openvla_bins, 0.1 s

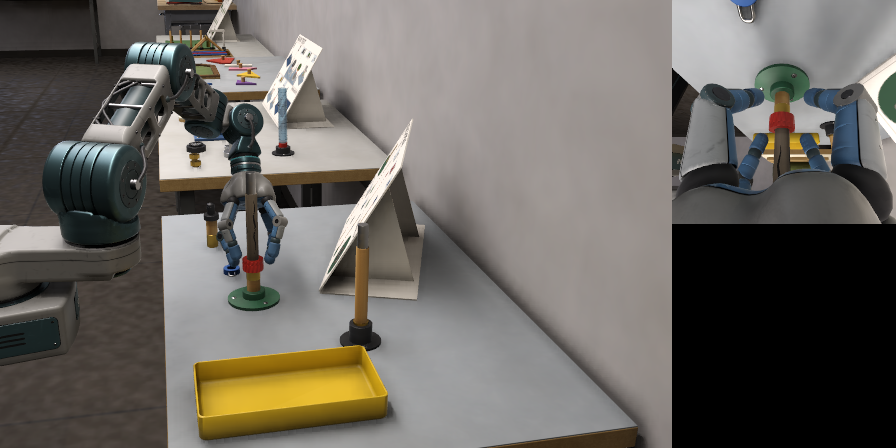R -159 57 1450, 11 97 -21, 82 -20 -54, 76, tips 0 -48 158, 48 0 157, 0 47 157, -47 0 157. Base. Camera 642, 1 -94 -35

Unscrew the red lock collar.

128 130 124 128 128 128 115 128 131 128 127 128 128 128 127 128 130 128 128 128 128 128
